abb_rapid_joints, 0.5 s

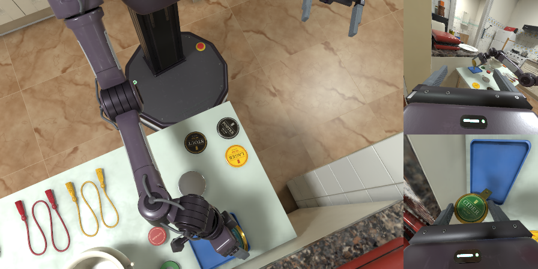R joints 44 6 6 61 -56 -65 -45, 729 -190 854, 51 27 -81, -85 -1 -53, 82. L joints -19 24 50 138 -69 16 -112, 418 245 1058, 72 -69 -7, -67 -71 20, 110. Torso joints 660. Camera 640 -230 1713, -22 12 -97, 51 86 0
T_ROB_R: MoveAbsJ [44.0,6.1,6.4,60.9,-55.6,-65.1,-45.3], vmax, fine, tool0;
T_ROB_R: g_MoveTo 81.5;
T_ROB_L: MoveAbsJ [-18.9,24.3,49.7,137.7,-69.3,16.0,-112.4], vmax, fine, tool0;
T_ROB_L: g_MoveTo 110.0;
Set_torso [659.7];

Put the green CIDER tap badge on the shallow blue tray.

T_ROB_R: MoveAbsJ [47.5,2.7,9.9,55.5,-35.0,-73.9,-23.6], vmax, fine, tool0;
T_ROB_R: g_MoveTo 69.9;
T_ROB_L: MoveAbsJ [-19.0,24.2,49.8,137.7,-69.3,16.1,-112.4], vmax, fine, tool0;
